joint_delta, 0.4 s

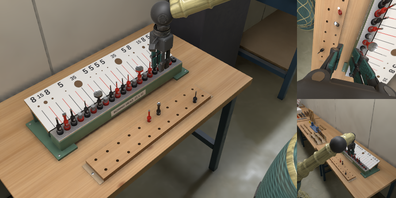R joints 147 38 27 103 -51 -67 -44, 725 -315 214, 1 0 -100, 97 -24 1, 30. Torso joints 524. Base. Camera 219 600 1043, 37 -61 -70, -85 -53 0

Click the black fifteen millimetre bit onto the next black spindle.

R483462508584488579590500 B500500500
